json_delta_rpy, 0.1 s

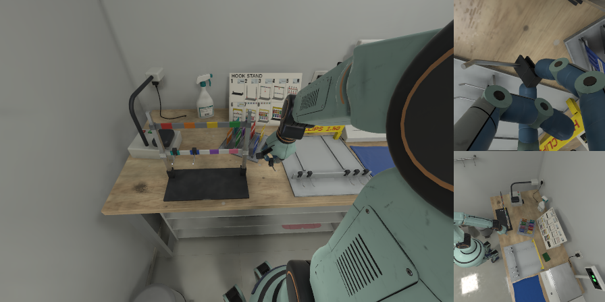R 308 -191 168, 23 -10 -97, 85 -46 25, 24, tips 0 29 102, 14 7 148, -14 6 148. Base. Camera 43 167 626, 60 -37 -71, -52 -85 0

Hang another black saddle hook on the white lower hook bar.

{"arm": {"position": {"x": 8.6, "y": 19.4, "z": 7.1}, "rotation": {"roll": -2.1, "pitch": -0.4, "yaw": 0.5}, "grip": 0.06}}
